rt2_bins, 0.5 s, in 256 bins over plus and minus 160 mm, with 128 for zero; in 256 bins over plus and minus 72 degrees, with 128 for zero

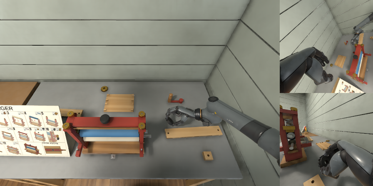R 491 -177 83, -23 65 -72, 72 61 32, 35, tips 16 20 123, 26 72 125, 6 73 125, -14 42 56. L 376 350 608, 1 0 -100, -82 57 -1, 37, tips 17 -20 124, 26 -74 125, 6 -74 125, -13 -40 67. Base. Head 0 50. Camera 127 0 770, 64 0 -77, 0 -100 0

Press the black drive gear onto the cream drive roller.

0 98 155 134 155 146 114 201 128 128 128 128 128 128 128 128 128 128 128 128 128 128 128 128 128 128 156 128 128 128 128 128 128 128 128 128 128 128 128 128 128 128 128 128
